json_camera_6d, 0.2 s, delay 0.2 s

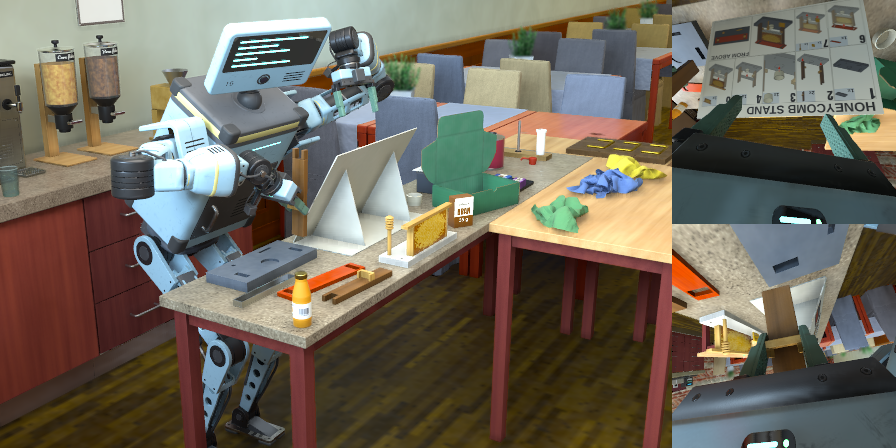R -103 -42 2229, 48 47 74, -77 -19 61, 41. L 66 -333 2472, 21 98 3, 81 -19 56, 110. Base. Camera 791, -1 -95 -31
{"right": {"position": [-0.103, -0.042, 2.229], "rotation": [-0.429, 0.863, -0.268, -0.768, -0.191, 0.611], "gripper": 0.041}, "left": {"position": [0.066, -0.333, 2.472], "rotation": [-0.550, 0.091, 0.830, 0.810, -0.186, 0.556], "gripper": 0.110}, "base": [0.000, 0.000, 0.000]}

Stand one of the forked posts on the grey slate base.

{"right": {"position": [-0.116, -0.010, 2.256], "rotation": [-0.358, 0.890, -0.283, -0.831, -0.166, 0.531], "gripper": 0.031}, "left": {"position": [0.067, -0.333, 2.472], "rotation": [-0.550, 0.091, 0.830, 0.810, -0.186, 0.556], "gripper": 0.110}, "base": [0.000, 0.000, 0.000]}
